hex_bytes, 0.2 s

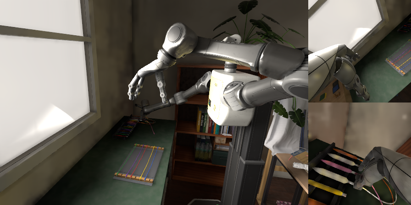R -116 689 1714, -25 97 6, 23 0 97, 3, tips 17 36 123, 18 66 124, 7 45 78, -11 43 71. L -12 170 628, 0 100 0, 93 0 -37, 104, tips 9 10 133, 25 -112 135, 6 -113 135, -11 -113 131. Base. Camera 718, 1 29 96, 100 -2 0

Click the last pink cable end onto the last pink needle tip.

7DD7DA7648057FE7E4F72800800800800800800800800800800800800800800800800800800000800800800800800800800800800800800800800800800
